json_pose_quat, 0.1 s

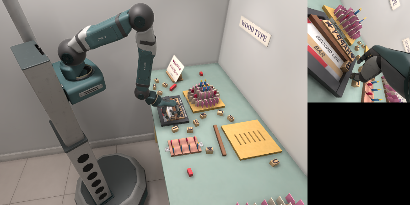R 391 -292 53, 6 -33 -94, 88 -43 21, 23, tips 15 21 124, 15 74 125, 6 44 73. Base. Camera -128 -844 824, 44 61 -66, 79 -62 -5
{"arm": {"position": [0.391, -0.292, 0.053], "rotation": [0.158, 0.843, 0.510, -0.059], "gripper": 0.023, "thumb": [0.015, 0.021, 0.124], "index": [0.015, 0.074, 0.125], "middle": [0.006, 0.044, 0.073]}, "base": [0.000, 0.000, 0.000]}

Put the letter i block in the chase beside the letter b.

{"arm": {"position": [0.375, -0.317, 0.057], "rotation": [0.156, 0.820, 0.538, -0.118], "index": [0.015, 0.073, 0.125]}}
